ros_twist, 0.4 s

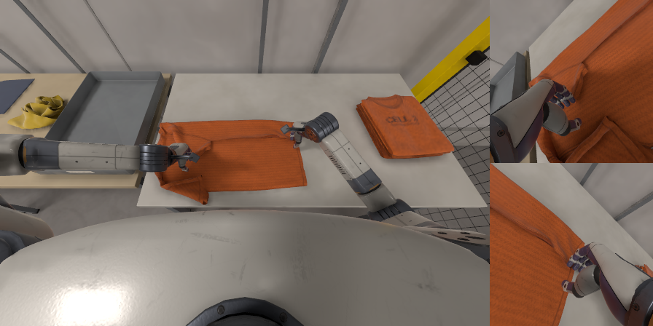R 519 -215 864, -8 -1 -100, 100 0 -8, 30, tips 15 24 125, 21 69 125, 4 70 125, -13 70 122, -27 72 109. L 410 232 868, -10 0 -100, -100 0 10, 34, tips 15 -22 124, 21 -72 125, 4 -72 125, -13 -72 122, -28 -74 109. Base. Head 0 63. Camera 113 0 1457, 45 0 -89, 0 -100 0

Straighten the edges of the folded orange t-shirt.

right_twist: {linear: {x: -0.079, y: -0.004, z: 0.043}, angular: {x: 0.00, y: -0.12, z: 0.00}}
right_gripper: {position: 0.031}
right_thumb: {thumb_x: 0.000, thumb_y: 0.000, thumb_z: 0.000}
right_index: {index_x: 0.000, index_y: 0.000, index_z: 0.000}
right_middle: {middle_x: 0.000, middle_y: 0.000, middle_z: 0.000}
right_ring: {ring_x: 0.000, ring_y: 0.000, ring_z: 0.000}
right_little: {little_x: 0.000, little_y: 0.000, little_z: 0.000}
left_twist: {linear: {x: -0.016, y: -0.017, z: 0.047}, angular: {x: 0.00, y: -0.14, z: 0.00}}
left_gripper: {position: 0.034}
left_thumb: {thumb_x: 0.000, thumb_y: 0.000, thumb_z: 0.000}
left_index: {index_x: 0.000, index_y: 0.000, index_z: 0.000}
left_middle: {middle_x: 0.000, middle_y: 0.000, middle_z: 0.000}
left_ring: {ring_x: 0.000, ring_y: 0.000, ring_z: 0.000}
left_little: {little_x: 0.000, little_y: 0.000, little_z: 0.000}
cmd_vel: {linear: {x: 0.000, y: 0.000}, angular: {z: 0.000}}
head: {pan: 0.00, tilt: 0.00}
